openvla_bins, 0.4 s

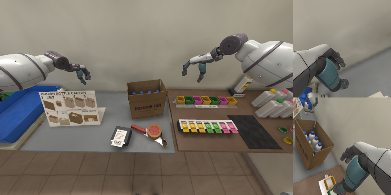R 302 -142 654, 1 69 72, -63 -56 54, 85, tips 21 5 153, 34 110 155, 9 111 155. L -496 -142 799, 1 70 72, 6 71 -70, 43, tips 22 -26 153, 34 -90 155, 9 -90 155. Base. Head 0 46. Camera 1532, 0 -70 -72

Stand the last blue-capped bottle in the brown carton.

128 128 128 128 128 128 183 128 128 128 128 128 128 128 128 128 54 130 141 128 94 94 93 128 128 128 128 128 128 128 128 128 128 128 128 128 128
